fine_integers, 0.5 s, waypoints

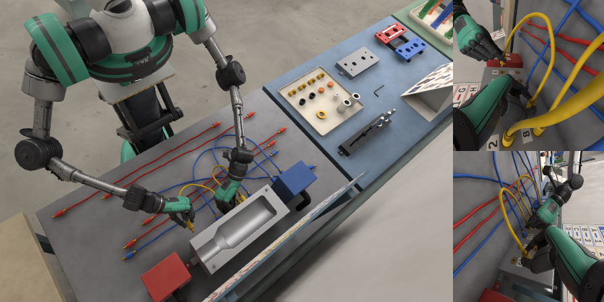R 563 -134 111, 66 -1 -75, 0 100 -1, 5, tips 16 32 125, 15 60 126, 7 45 63, -10 43 56, -22 42 51. L 603 21 53, 63 -6 -78, 8 100 -1, 7, tips 17 -32 124, 16 -62 126, 7 -45 63, -10 -43 56, -22 -42 51. Base. Camera 752 -238 1068, -31 35 -89, 60 79 10
56257,-13393,11081,-42,24221,-117,520,1552,3219,12458,1542,6007,12614,661,4471,6269,-997,4304,5596,-2185,4166,5127,60270,2122,5344,880,24603,-518,662,1714,-3194,12420,1639,-6195,12584,656,-4517,6276,-992,-4301,5585,-2184,-4213,5119,0,0,0

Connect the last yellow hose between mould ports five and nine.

56188,-13427,11058,-40,24221,-110,0,1630,4205,12175,1655,5061,12326,655,4492,6334,-1035,4262,5597,-2118,4059,5234,60270,2122,5344,892,24634,-559,1562,1538,-2505,12366,1545,-6736,12530,656,-4304,6854,-990,-4078,6055,-2136,-4052,5536,-7,2,3
